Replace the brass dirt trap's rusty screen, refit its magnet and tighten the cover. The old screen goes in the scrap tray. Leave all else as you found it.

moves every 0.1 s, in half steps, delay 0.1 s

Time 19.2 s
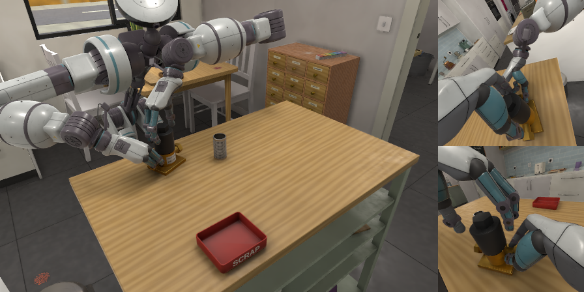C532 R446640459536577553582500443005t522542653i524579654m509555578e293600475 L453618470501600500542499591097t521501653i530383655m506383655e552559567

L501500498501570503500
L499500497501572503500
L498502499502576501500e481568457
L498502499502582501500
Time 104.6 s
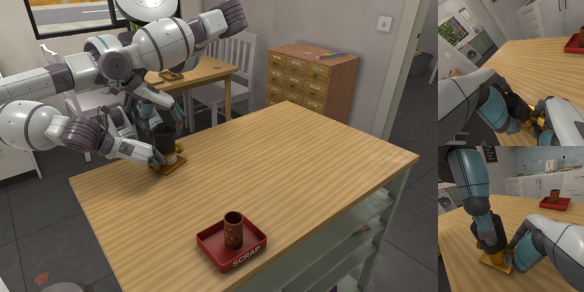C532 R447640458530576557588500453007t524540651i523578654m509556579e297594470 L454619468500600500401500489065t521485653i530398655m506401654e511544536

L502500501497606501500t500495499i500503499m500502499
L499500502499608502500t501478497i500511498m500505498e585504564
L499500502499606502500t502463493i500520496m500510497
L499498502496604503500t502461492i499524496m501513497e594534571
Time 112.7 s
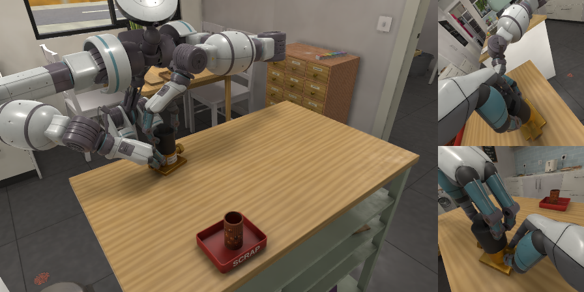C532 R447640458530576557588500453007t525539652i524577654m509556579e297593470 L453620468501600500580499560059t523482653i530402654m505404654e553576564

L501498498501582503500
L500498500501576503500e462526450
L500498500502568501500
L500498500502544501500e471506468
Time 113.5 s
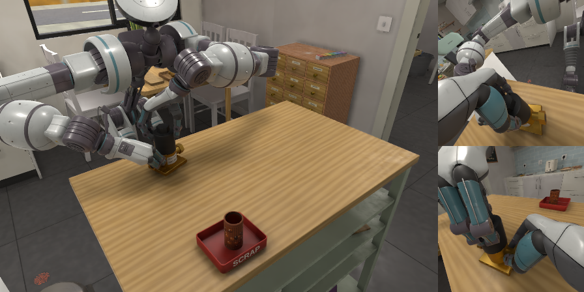C532 R447640458530576557588500453007t525539652i524577654m509556579e297593470 L453620468501600499600499492059t523482653i530402654m505404655e544587550

Lt500485498i500510499m501506499
L499498497t500501500i500499500m499500500
Lm499500500
L499498497m500499500
Lt499500500i499500500m500499500
L499500497502498501500t499501500i499499500m500498500
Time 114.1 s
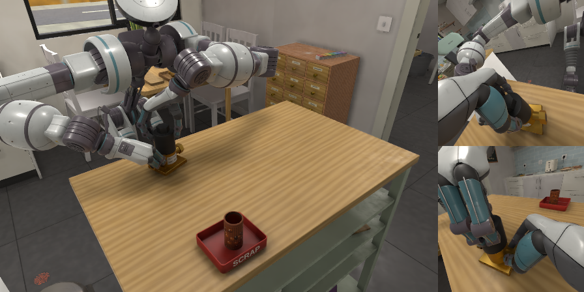C532 R447640458530576557588500453007t525539652i524577654m509556579e297593470 L453620468500600499600500492064t524485653i531399655m505402655e543587550

L498500499502478501500t498506500i499495500m500495500
L500500500500452500500t498509500i500490500m501492500
L502498501500432500500t498510500i500489500m501490500e543468552
L501498503500420500500t499508500i500490500m501489500
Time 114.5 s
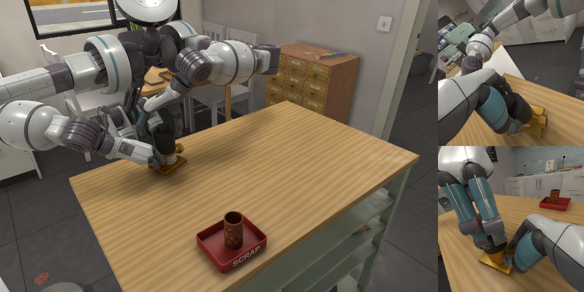C532 R447640458530576557588500453007t525539652i524577654m509556579e297593470 L453620467501600500599499516078t522492654i530392655m505395655e546586553

L499498502499418502500t500508500i500491500m500489500e535436555
L499498502499422502500
L499498502499428502500i500498500
L499498502499430502500i500501500e497422523
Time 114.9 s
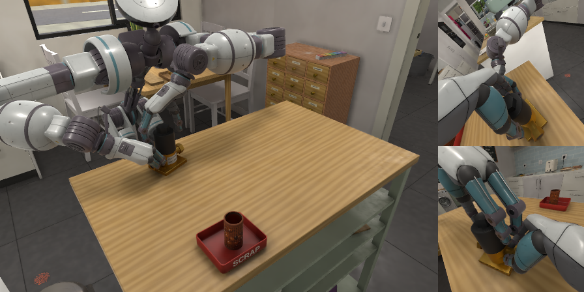C532 R447640458530576557588500453007t525539652i524577654m509556579e297594470 L453620468501600501573499568098t521501654i530381655m506383655e553573564

L500500500499430502500i500502500e492440512
L499500502499428502500e492488494
L499502502500426500500e487502480
L501498498498422499500
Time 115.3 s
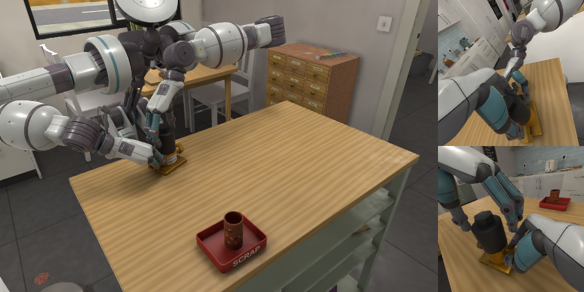C532 R447640458530576557588500453007t525539652i524577654m509556579e297594470 L453620468499600501528499596098t521501654i530383655m505383655e552563566

L498500499499416497500
L496500500501408498500e439446448
L496500500501398498500
L498500499501394498500e410452429
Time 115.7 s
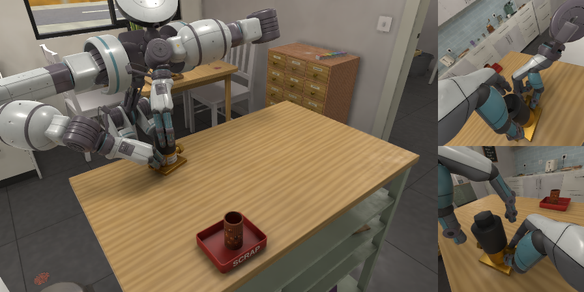C532 R447640458530576557588500453007t525539652i524577654m509556579e297594470 L453620468499600500464499593098t521501654i530383655m505383655e543556558

L500502500502394496500
L500500500502392496500e406480429
L497500501502392496500
L497500501502394496500e419502442
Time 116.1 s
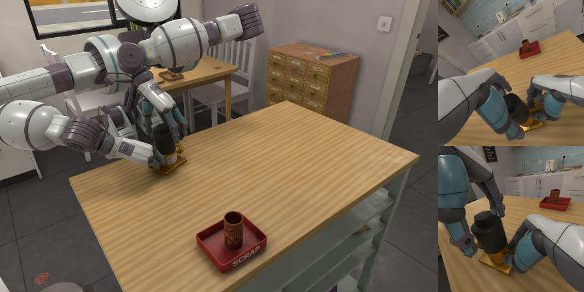C532 R447640458530576557588500453007t525539652i524577654m509556579e297593470 L453620468498600499408499539098t521501654i530383655m505383655e526549543

L500500500504396497500e418478458
L500498500504408497500e433478469
L497498501502426496500e450492475
L500500500501454498500
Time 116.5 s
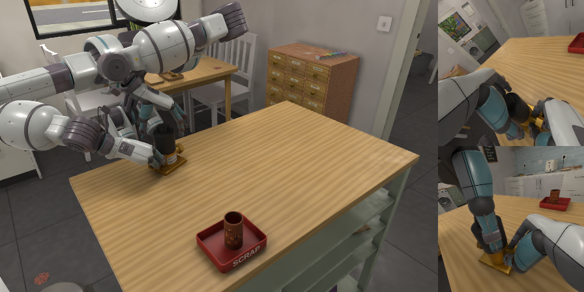C532 R447640458530576557588500453007t525539652i524577654m509556579e298593470 L453620468500600499405499469098t521501654i530383655m505383655e510547534

Le488494497
hold
hold
L501500503
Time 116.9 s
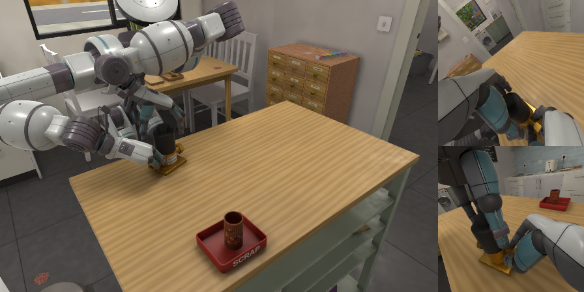C532 R447640458530576557588500453007t525539652i524577654m509556579e297593470 L453620468500600499410500457098t521501654i530383655m505383655e507546533

L503500504500502500500t500497500i500504500m500504500
L503500504500504500500t500493500i500508500m500507500
L501500503500506500500t500491500i500510500m500510500
L499500502500522500500t500490500i500510500m500511500
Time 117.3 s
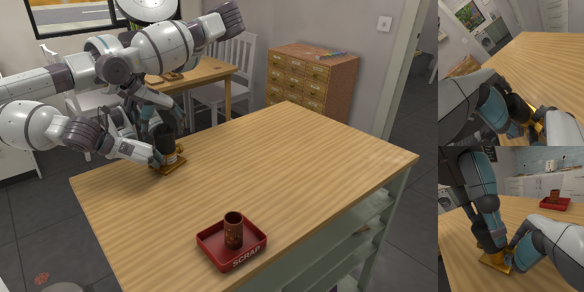C532 R447640458530576557588500453007t525539652i524577654m509556579e297593470 L454620468500600500409500458088t522496654i530389655m506388655e507546533

L500500500500542500500t500490500i500510500m500511500
L502500501500568500500t500491500i500511500m500511500
L502500501500590500500t500491500i500511500m500511500e548478539
L500498500497600501500t500491500i500499500m500511500
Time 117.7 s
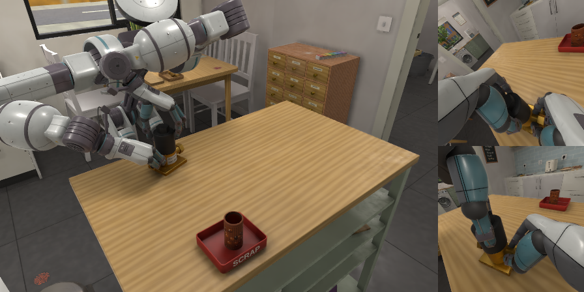C532 R447640458530576557588500453007t525539652i524577654m509556579e297593470 L454620468500600501400500497064t522485654i530400655m506402655e511545536

L499498502497604501500t500496500i500503500m500502499e573490556
L497500501499604502500t501481497i500514498m501506497
L499500502499602502500t502466493i500525496m501512496e591522565
L500498500498602504500t502463491i500527495m501515496e593530570
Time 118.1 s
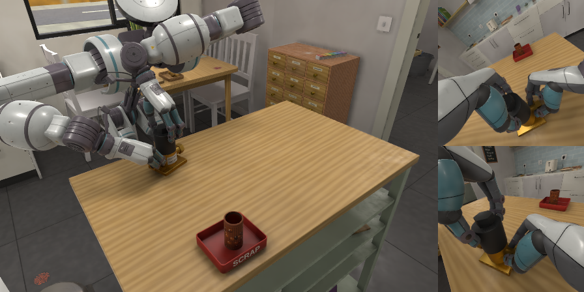C532 R447640458530576557588500453007t525539652i524577654m509556579e297593470 L454620468501600501427500568060t521482654i530401655m505403655e526543547

L500498500498602504500t503460490i500530494m501518496
L500498500498596504500e580548564
L500498500498590504500t504460490i499529494e561534557
L500496500498570504500
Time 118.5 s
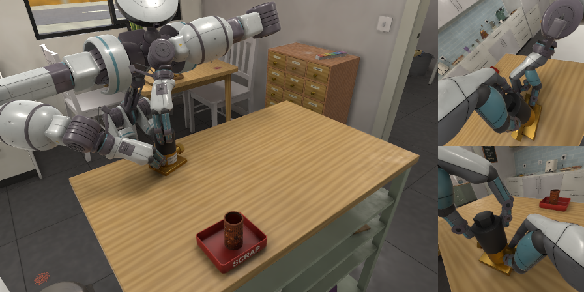C532 R447640458530576557588500453007t525539652i524577654m509556579e297594471 L454620468501600500492500600059t521482653i531402655m506404655e543551561

L500496500498544504500e526522524
L498496499501528503500
L497496501499524502500
L499496502499524502500
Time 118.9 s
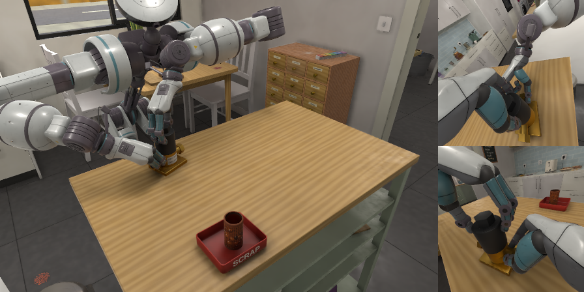C532 R447640458530576557588500453007t525539652i524577654m509556579e297593470 L454620468501600500525499597059t521483653i530402655m506404655e550555566

L499496502499524502500
L499496502499524502500e510516507
L499496502499530502500
L499496502500538500500
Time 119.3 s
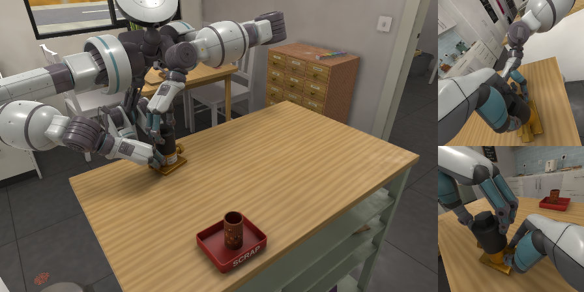C532 R447640458530576557588500453007t525539652i524577654m509556579e297594470 L454620468501600500543500590059t522482653i530402655m506404655e552559567

L499496502500544500500
L500496500499546502500e506542492
L502496501499546502500
L499496502500546500500
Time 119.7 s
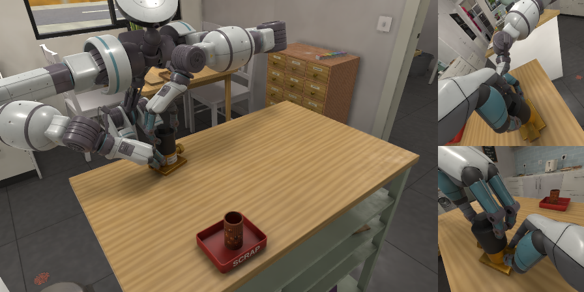C532 R447640458530576557588500453007t525539652i524577654m509556579e297594471 L454620468500600500570500571059t522483653i530402655m506404655e553567566

L499496502500544500500
L500496500500544500500e491542478
L502496501500546500500
L501496503500546500500e482516473
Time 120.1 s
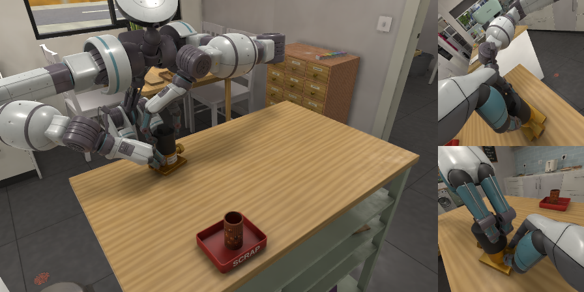C532 R447640458530576557588500453007t525539652i524577654m509556579e297594470 L454620468501600500590500544059t522483653i530402655m506404655e552577562

L502496501500544500500e481506475
L500496500500544500500
L499496502502546501500e474518467
L500496500502544501500
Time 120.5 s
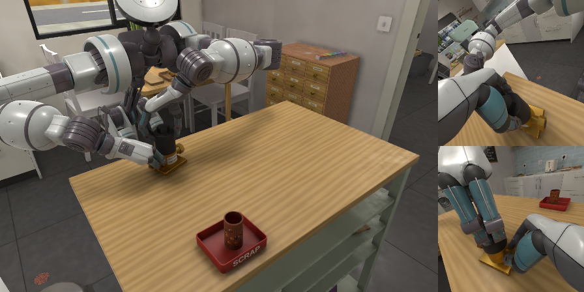C532 R447640458530576557588500453007t525539652i524577654m509556579e297593470 L453620468500600500599500511059t522483653i530402655m506404655e548582556

L500496500500530500500
hold
hold
Lt502465492i499524495m500514496
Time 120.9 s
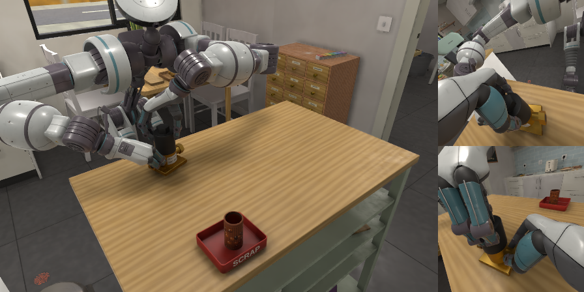C532 R447640458530576557588500453007t525539652i524577654m509556579e297593470 L453620468500600500600500493059t522483653i530402655m506404655e544584551

L501496498t501485499i500510499m500506499
L499496497t500501500i500499500m501500500
Lm500499500
L499498497t499500500m500499500
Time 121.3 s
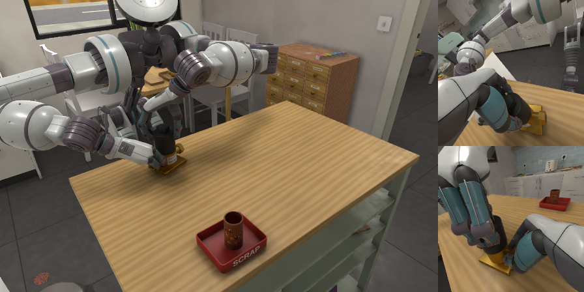C532 R447640458530576557588500453007t525539652i524577654m509556579e297593470 L453620468500600500600500493063t523485654i530401655m506403655e544584551

Rt503530488 L499498497500496500500t499500500i499500500m500499500
L500500500500474500500t499501500i500498500m500498500
L500500500500448500500t499505500i500494500m500494500e533472541
L502500501500430500500t499507499i500492500m500492499
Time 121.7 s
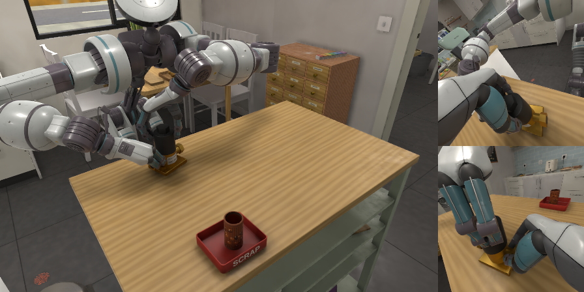C532 R447640458530576557588500453007t525539652i524577654m509556579e297593470 L453620467501600500600499506066t522487654i530399655m506401656e545583552

L501500503499420502500t499509499i500491500m500491499
L499500502499420502500t500508499i500490499m500490499e531432555
L499498502499426502500t500508500i500490500m500490500
L497498501497432501500m500492500e503414535
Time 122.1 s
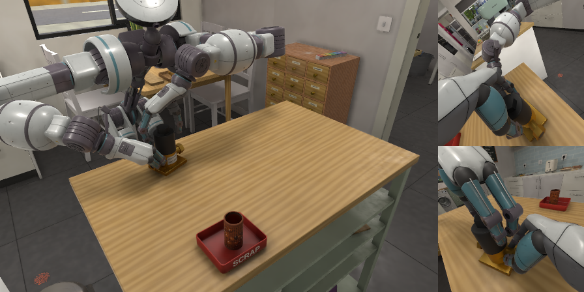C532 R447640458530576557588500453007t525539652i524577654m509556579e297593470 L453620468501600501580499560088t521496653i530387655m506389654e552571563

L499500502497434501500i500497500
L499500502500434500500i500501500
L499502502500434500500e488474497
L499502502498432499500e494530477
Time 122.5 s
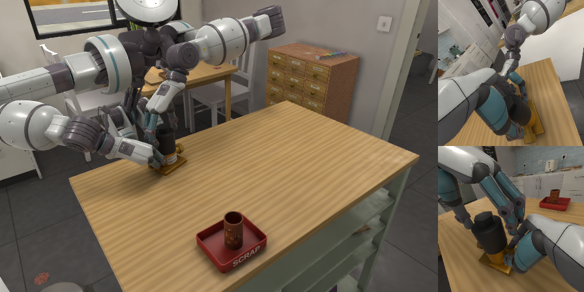C532 R447640458530576557588500453007t525539652i524577654m509556579e297594470 L453620468500600501542499591098t521501653i530383655m506383655e550554568

L500504500498424499500e483528463
L500500500500414500500
L496498500501406498500
L496502500502400496500e422444437
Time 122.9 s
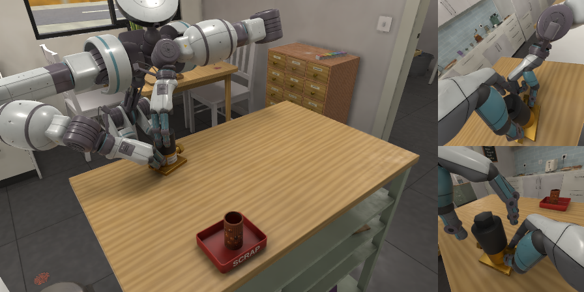C532 R447640458530576557588500453007t525539652i524577654m509556579e297594470 L453620468499600500483499599098t521501653i530383655m506383655e547556561

L498502499500406496500
L500500500500420496500
L499500502501448498500
L500502500501478498500
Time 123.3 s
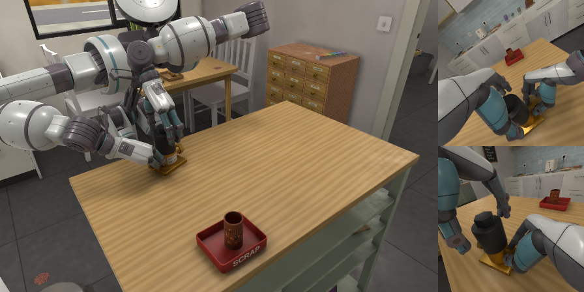C532 R447640458530576557588500453007t525539652i524577654m509556579e298593470 L453620468499600500427500569098t521501653i530383655m506383655e532548549

hold
hold
L499500502t500498500i500499500
L503500504501502498500t500495500i500503500m500504500
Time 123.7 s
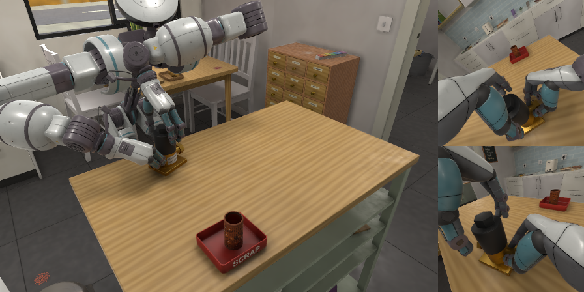C532 R447640458530576557588500453007t525539652i524577654m509556579e297594470 L453620468500600500424500565098t521501653i530383655m506383655e529548547

L505500504t500492500i500507500m500507500e504492506
L505500504500504500500t500490500i500510500m500510500
L501500503500508500500t500489500i500510500m500511500
L501500503500524500500t500489500i500510500m500511500
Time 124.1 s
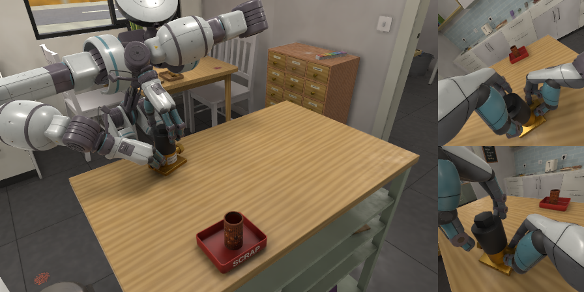C532 R447640458530576557588500453007t525539652i524577654m509556579e297593470 L454620468500600500426500567079t521491653i530391655m506392655e530547548

L500498500500540500500t500489500i500510500m500511500
L502498501499548502500t500490500i500511500m500511500e541514534
L502500501499550502500t500503500i500499500m500511500
L502500501499550502500t500488499i500508499m500503499
